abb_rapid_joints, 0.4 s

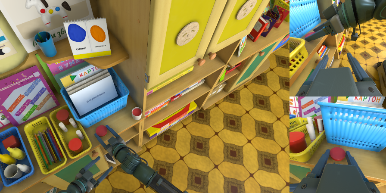R joints -20 102 102 -27 -27 30, 833 68 14, 91 12 -40, 13 -99 1, 53. L joints 15 82 122 58 -85 -87, 705 133 -16, 29 -80 -53, -94 -34 0, 64. Torso joints 258. Camera 448 128 996, 39 -30 -87, -55 -83 4
T_ROB_R: MoveAbsJ [-20.4,102.0,102.0,-27.3,-26.9,29.8], vmax, fine, tool0;
T_ROB_R: g_MoveTo 53.2;
T_ROB_L: MoveAbsJ [14.7,81.8,122.3,58.1,-85.4,-87.2], vmax, fine, tool0;
T_ROB_L: g_MoveTo 64.0;
Set_torso [258.1];

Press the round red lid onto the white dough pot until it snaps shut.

T_ROB_R: MoveAbsJ [-20.4,101.6,101.5,-27.4,-26.8,29.8], vmax, fine, tool0;
T_ROB_R: g_MoveTo 44.0;
T_ROB_L: MoveAbsJ [14.6,81.7,122.2,58.0,-85.3,-87.2], vmax, fine, tool0;
Set_torso [269.9];
